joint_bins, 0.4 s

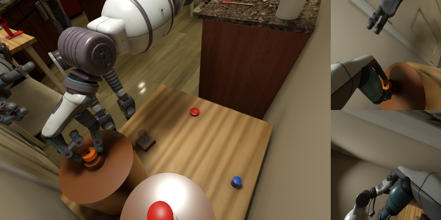R joints -30 13 18 138 88 -22 41, 409 -246 374, 56 80 21, 83 -54 -14, 119, tips 21 -14 152, 30 130 154, 6 130 155. L joints 74 18 -83 95 70 -48 -35, 611 -219 249, 36 -10 -93, 22 98 -2, 17, tips 21 -31 153, 23 -81 154, 8 -56 79. Torso joints 569. Base. Camera 916 -163 628, -52 36 -77, 67 74 -11

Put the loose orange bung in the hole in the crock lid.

127 128 128 129 128 128 127 255 128 128 128 128 128 128 128 128 128 128 129 128 129 127 128 129 2 129 128 128 128 128 128 128 128 128 128 128 128 128
